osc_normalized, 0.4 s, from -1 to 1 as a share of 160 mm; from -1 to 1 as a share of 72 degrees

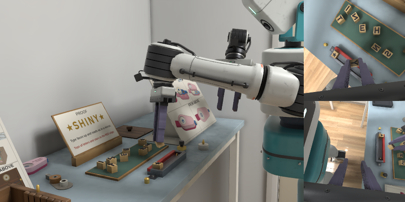R 260 -48 179, 4 50 -87, 100 -8 0, 40. L 460 69 85, 1 25 -97, 63 -75 -19, 25. Base. Camera 65 996 391, 40 -90 -18, -91 -40 -3

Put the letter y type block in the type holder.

[0.000, 0.000, 0.000, 0.000, 0.000, 0.000, 0.38, -0.119, 0.207, -0.027, 0.130, -0.178, 0.419, 0.99, 0.000, 0.000, 0.000]
